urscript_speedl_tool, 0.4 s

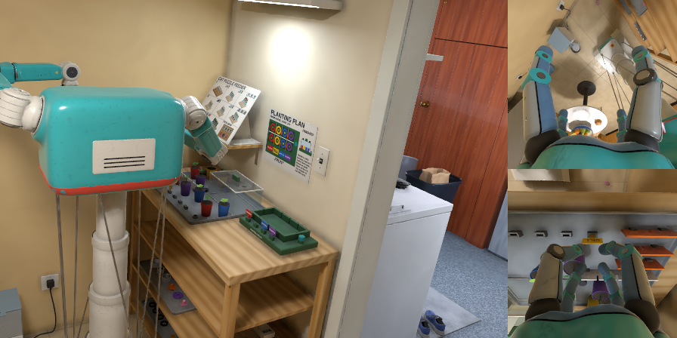R -304 757 2044, 0 100 0, 21 0 98, 30, tips 0 -22 123, 21 0 123, 0 22 123, -22 0 123. L -672 507 1763, 0 100 0, 85 0 53, 126, tips 0 73 123, 73 0 123, 0 -73 123, -73 0 123. Base. Camera 872, 4 32 95, 99 -12 0

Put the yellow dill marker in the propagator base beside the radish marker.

speedl(in_tool([0.006, 0.017, 0.100, 0.00, 0.00, 0.02]), a=5) # right
rq_move(229) # right
set_thumb([0.000, 0.016, 0.000]) # right
set_index([-0.014, 0.000, 0.000]) # right
set_middle([0.000, -0.017, 0.000]) # right
set_ring([0.012, 0.000, 0.000]) # right
speedl(in_tool([0.000, 0.000, 0.000, 0.00, 0.00, 0.00]), a=5) # left
rq_move(0) # left
set_thumb([0.000, 0.000, 0.000]) # left
set_index([0.000, 0.000, 0.000]) # left
set_middle([0.000, 0.000, 0.000]) # left
set_ring([0.000, 0.000, 0.000]) # left
set_base([0.000, 0.000, 0.000])
